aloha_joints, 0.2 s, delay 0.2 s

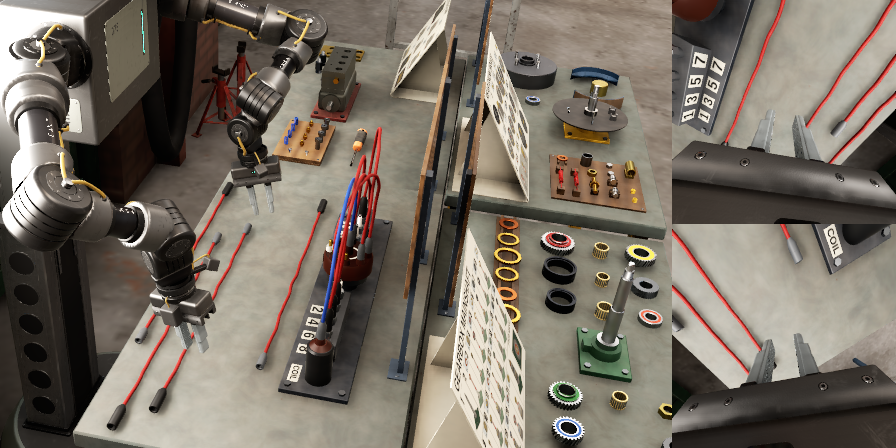R joints 78 66 -115 120 -49 -30 62, 397 -396 118, 22 3 -98, 93 -29 20, 28. L joints 77 14 -112 117 -74 -35 117, 401 105 118, 21 -4 -98, -95 -25 -20, 26. Torso joints 878. Base. Camera 810 -1589 1219, -11 83 -55, 98 18 7
[1.342, 0.244, -1.956, 2.050, -1.284, -0.615, 2.044, 0.24, 1.360, 1.146, -2.015, 2.096, -0.850, -0.521, 1.078, 0.25, 0.878, 0.000, 0.000, 0.000]

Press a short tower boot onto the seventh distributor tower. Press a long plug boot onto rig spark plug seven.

[1.423, 0.001, -2.200, 1.908, -1.262, -0.277, 1.953, 0.24, 1.383, 0.900, -2.157, 2.049, -1.173, -0.539, 1.198, 0.26, 0.879, 0.000, 0.000, 0.000]
